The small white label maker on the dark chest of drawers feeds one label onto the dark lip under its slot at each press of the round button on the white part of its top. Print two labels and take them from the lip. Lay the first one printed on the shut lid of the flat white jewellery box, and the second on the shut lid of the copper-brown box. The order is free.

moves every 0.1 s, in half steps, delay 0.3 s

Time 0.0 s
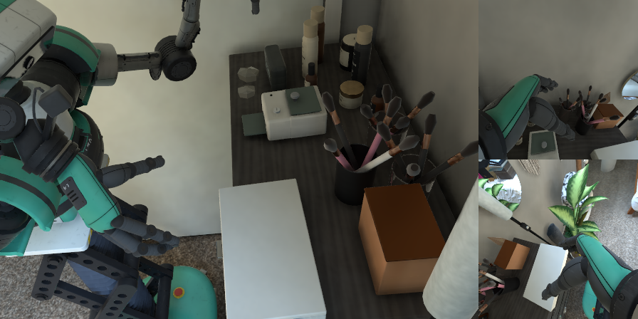C546 R459615337567561541515544411096t515488623i521606624m504606625r487607622l472604602e371603280 L509602453530560426405522479096t515512623i521394624m504394625r487393622l472396602e438656492

hold
Rm500498500
Ri498500500m500481499r500489501l500498501 L500500500
Ri496500500m500456485r500458494l502476507
Ri495500500m502445462r502437467l506446496
Rm502459456r503449447l507439468
Ri498500500m502482469r502477457l505461455
Rl501488465
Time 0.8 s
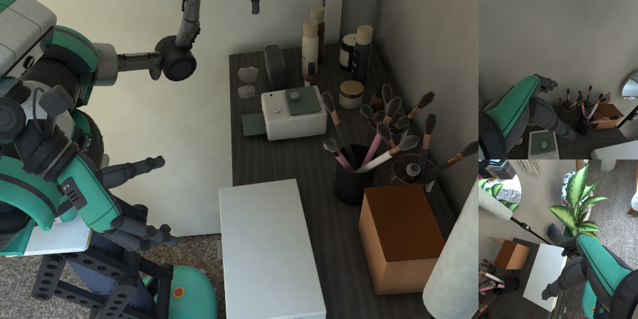C546 R459615337567561541515544411080t515488623i517606624m504561609r488563614l474577609e371603280 L510602453530560426405522479096t515512623i521394624m504394625r487393622l472396602e438656492

Rm500499494r500500496l500500486
Rm500500495r500500498l500502495
R500500502502500500500r500500498l500501497
R503502505508500500500r500500498l500501497
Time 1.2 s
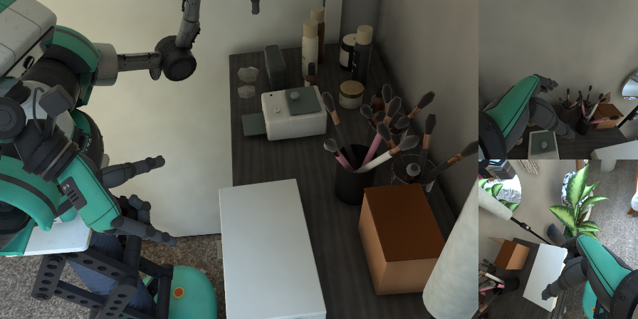C546 R459615337567561541515544411072t515488623i516605624m506543578r490540571l478538564e371603280 L510602453530560426405522479096t515512623i521394624m504394625r487393622l472396602e438656492

R509504514520500499500r500500498l501500498e505510495
R514506524534502496500r500500498e505516495
R518508535547504497500e512524489
R522508544562504500500e517534486
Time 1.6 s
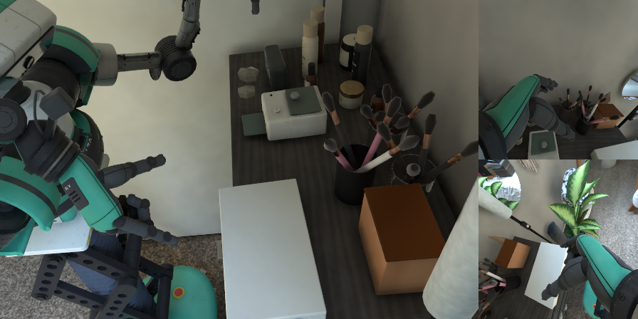C546 R460615339568558546515550415072t515488623i515605624m506544574r490540568l478539560e372604279 L509602453530560426405522479096t515512623i521394624m504394625r487393622l472396602e438656492

R525506556575506503500r500501499e523540484
R526500566586508509500e531544485
R525492572598508516500e536550486
R524482579606508525500e542552488
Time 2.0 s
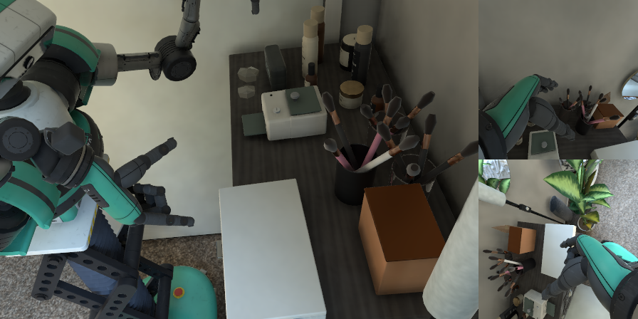C546 R465616349570533563511582444072t515488623i515606624m506544574r490540567l479539559e375610277 L509602453530560426405522479096t515512623i521394624m504394625r487393622l472396602e438656492

R522476585613508535500e549550491
R520470586618506549500e556550495
R519462584619504561500e562546500
R519464582617500571500e567542507 Le500500500
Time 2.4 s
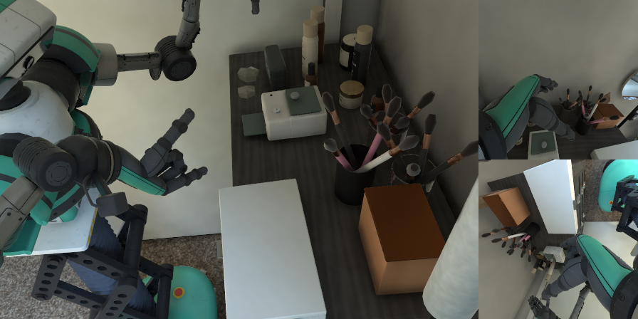C546 R470612366574494567491598519072t515488623i515606624m506544574r490540566l479539559e385622274 L509602453530560426405522479096t515512623i521394624m504394625r487393622l472396602e438656492

R519466582615496582500e572534510
R520472579609492590500e576530517
R521482575602488595500e575524522
R521492575595484599500
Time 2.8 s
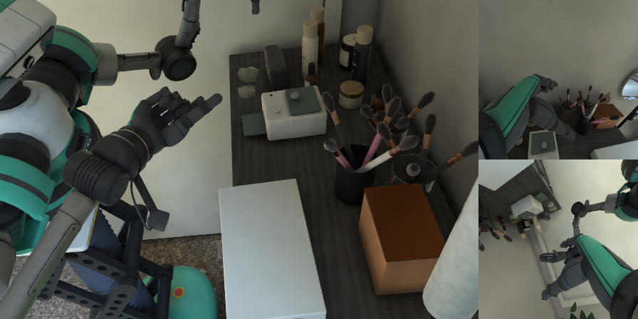C546 R474604383583483553454533583072t515488623i515606624m506544574r490540566l479539559e399631275 L510602453530560426405522479096t515512623i521394624m504394625r487393622l472396602e438656492

R523506575585484600500
R524518570576486597500e572500537
R524530566569488593500e566496538
R522542561561492586500e560490539
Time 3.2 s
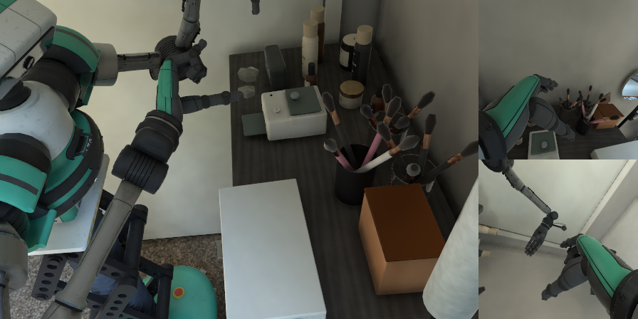C546 R479603397583505555455448573072t515488623i515606624m506544574r490540566l479539559e411633279 L510602453530560426405522479096t515512623i521394624m504394625r487393622l472396602e438656492

R522550552551498580500e554486539
R522556542543502572500e548484540
R520558534537504561500e539478534
R516556525530508551500e534478531
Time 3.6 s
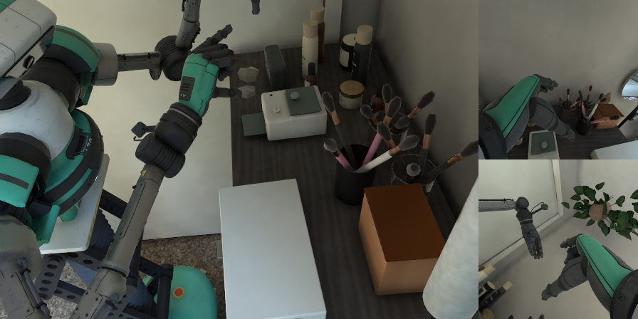C546 R484612412565529570511405529072t515488623i515606624m506544574r490540566l479539559e429632290 L510602453530560426405522479096t515512623i521394624m504394625r487393622l472396602e438656492

R512544516524510542500e525476527
R510550510516508535500e519488520
R508524506513508522500e516478517
R505528503507506515500e511492512
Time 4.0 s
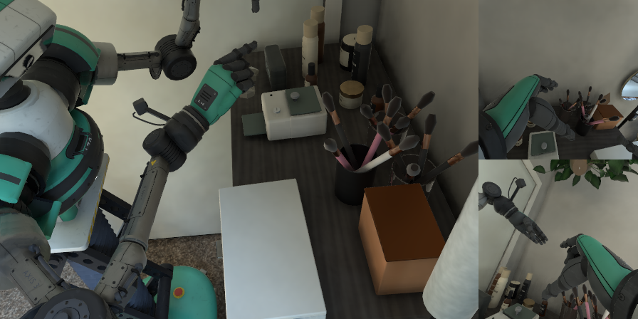C546 R487624418556535575546411507072t515488623i515606624m506544574r490540566l479539559e435628296 L510602453530560426405522479096t515512623i521394624m504394625r487393622l472396602e438656492

R502510501504504507500
hold
hold
hold
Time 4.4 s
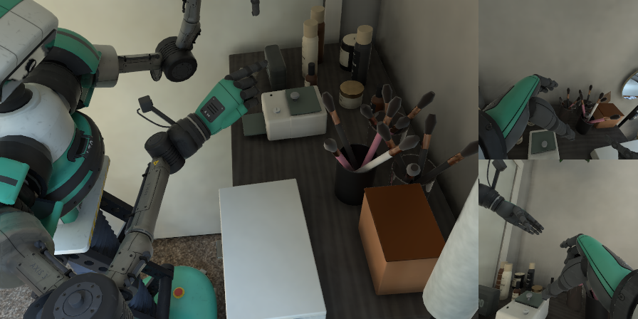C546 R489630419554537576559420497072t515488623i515606624m506544574r490540566l479539559e438626299 L510602453530560426405522479096t515512623i521394624m504394625r487393622l472396602e438657492

hold
R502504510495502503500t500504501i500496501
R506510519489504507500t500510501i500491501
R506514527486506509500t500511501i500489501
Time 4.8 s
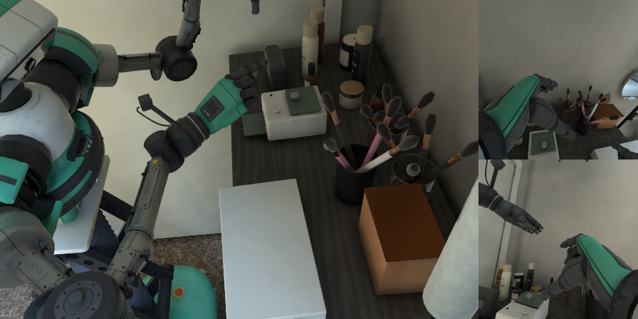C546 R489630419554537575560420497072t515488623i515606624m506544574r490540566l479539559e439625300 L509602453530560426405522479096t515512623i521394624m504394625r487393622l472396602e439656492

R507516531482508510500t500513500i500487500
R508516533480510511500t500512500i500487500
R508516533480510513500t500513500i500487500e523464548
R506518534480508513500t500514500i500487500e520462551
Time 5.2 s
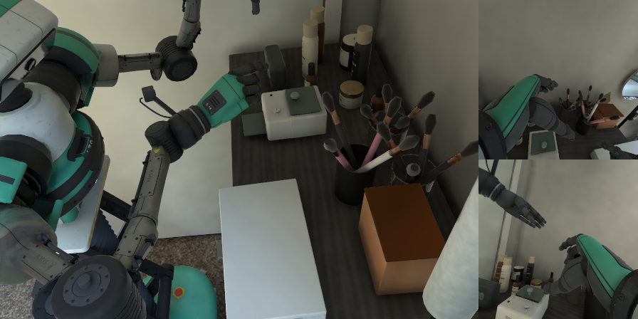C546 R490634424554548569565424502053t515500624i516593625m506544574r490540566l479539559e443621306 L510602453530560426405522479096t515512623i521394624m504394625r487393622l472396602e439656492

R507516531480508511500t500512500i500487500
R507520529480510513500t500510500i500495500
R507514529480510513500t500502500i500496500
R507516529480508511500t500502500
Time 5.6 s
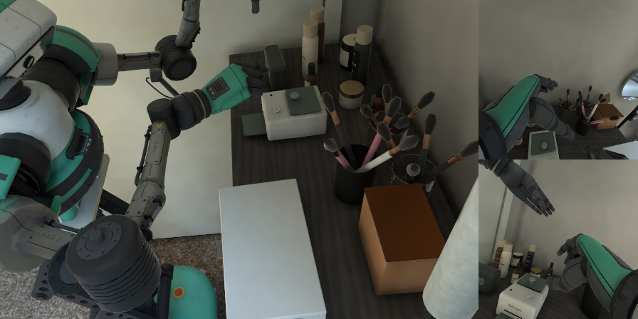C546 R492638430553563557572431509028t515516624i516576625m506544574r490540566l479539559e447614317 L509602453530560426405522479096t515512623i521394624m504394625r487393622l472396602e438657492

R506516527480508511500t500499500i500499500
R505516523480510513500t500509498i500491498m500500499r500500498l500500499
R503516524480510513500t500502500i499499500m500500501r500500499l500500501
R505518523482508510500t500508499i500494499m500500499l500500499
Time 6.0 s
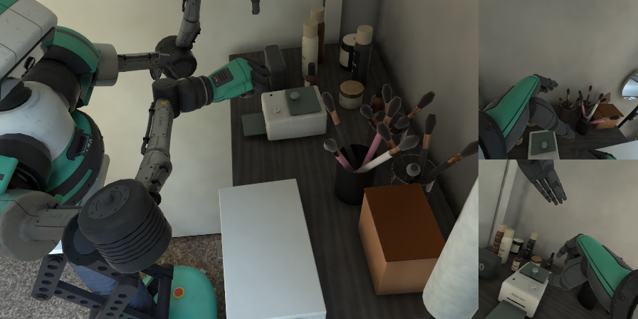C546 R494643436551575543578439513023t515520624i516573625m506543574r490540566l479539559e450610327 L510602453530560426405522479096t515512623i521394624m504394625r487393622l472396602e438656492

R508522525482508510500t501515497i502487497m500500497r500500497l500500498e503484551
R509534531480510513500t500498501i500502501m500500501r500500501l501500500
R508542535480510511500m500500502l500500501
R508550533480508511500
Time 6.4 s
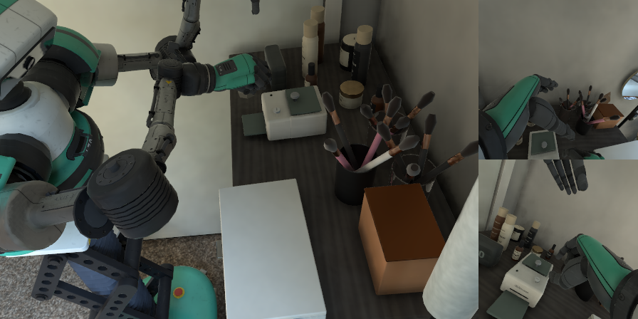C546 R495647440546583530584448516014t515526624i515568624m506543573r490540565l479539559e451608336 L510602453530560426405522479096t515512623i521394624m504394625r487393622l472396602e438656492

R508546525482508510500
R506536515486508509500
R502524508489506507500
R499512504495502503500
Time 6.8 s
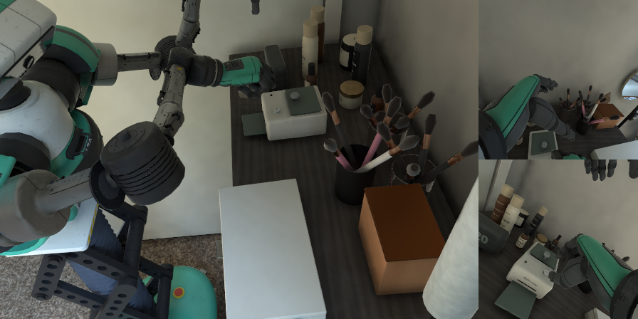C546 R497658447539591512590459517019t515523625i515571626m506543574r490540566l478539559e452609352 L510602453530560426405522479096t515512623i521394624m504394625r487393622l472396602e438656492

hold
hold
hold
R501502498
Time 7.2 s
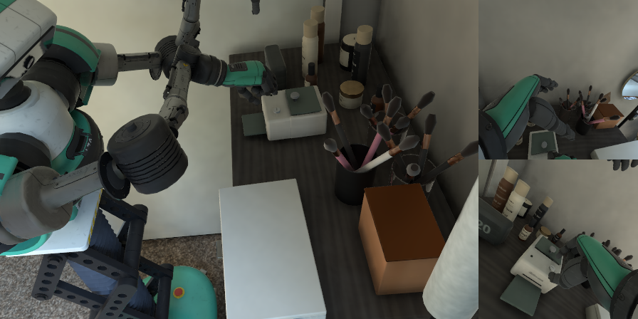C546 R497661448537593507591463517019t515523625i515571626m506543574r490540566l478539560e452610356 L510602453530560426405522479096t515512623i521394624m504394625r487393622l472396602e438656492

R501506498e498494500
R501510496e500498498
R501508496e501502496
R501510494
R501510494
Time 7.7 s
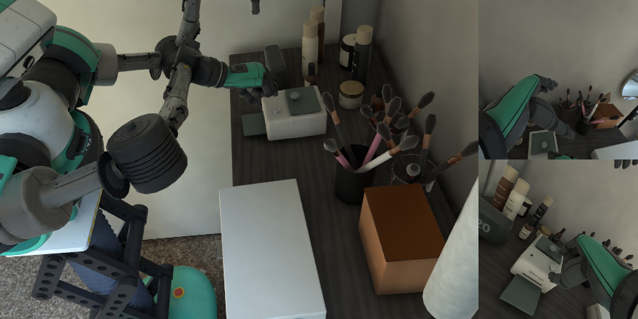C546 R497663448537593507591463517019t515523625i515571626m506543574r490540566l478539560e452610356 L510602453530560426405522479096t515512623i521394624m504394625r487393622l472396602e438656492

R501510496
R501510496
R501510496
R501510494
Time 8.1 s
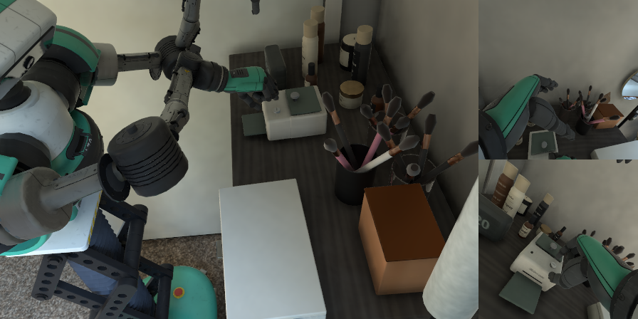C546 R497665446537593507591463517019t515523625i515571626m506543574r490540566l478539560e453611355 L510602453530560426405522479096t515512623i521394624m504394625r487393622l472396602e438656492

R499508494
R499508496
R501510496
R501510496
